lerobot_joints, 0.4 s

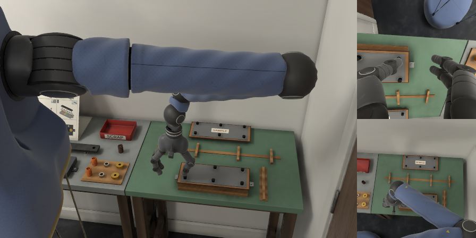R joints 48 83 -85 129 -59 -24 45, 393 -460 897, 2 7 -100, 13 99 7, 70, tips 0 -47 175, 15 46 177, -15 46 176. Torso joints 907. Base. Camera -705 -554 1909, 82 5 -57, 4 -100 -3
{"j1.pos": 47.7, "j2.pos": 82.8, "j3.pos": -85.2, "j4.pos": 128.8, "j5.pos": -58.8, "j6.pos": -24.2, "j7.pos": 45.1, "grip.pos": 46, "thumb_x.pos": 0.0, "thumb_y.pos": -46.9, "thumb_z.pos": 175.4, "index_x.pos": 15.2, "index_y.pos": 45.7, "index_z.pos": 176.7, "middle_x.pos": -15.2, "middle_y.pos": 45.6, "middle_z.pos": 176.5, "t1.pos": 907.0, "forward.pos": 0.0, "left.pos": 0.0, "turn_left.pos": 0.0}

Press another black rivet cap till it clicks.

{"j1.pos": 46.1, "j2.pos": 81.8, "j3.pos": -85.9, "j4.pos": 127.0, "j5.pos": -56.6, "j6.pos": -25.1, "j7.pos": 43.4, "grip.pos": 46, "thumb_x.pos": 0.0, "thumb_y.pos": -47.3, "thumb_z.pos": 175.6, "index_x.pos": 15.2, "index_y.pos": 45.6, "index_z.pos": 176.4, "middle_x.pos": -15.2, "middle_y.pos": 45.5, "middle_z.pos": 176.5, "t1.pos": 906.7, "forward.pos": 0.0, "left.pos": 0.0, "turn_left.pos": 0.0}
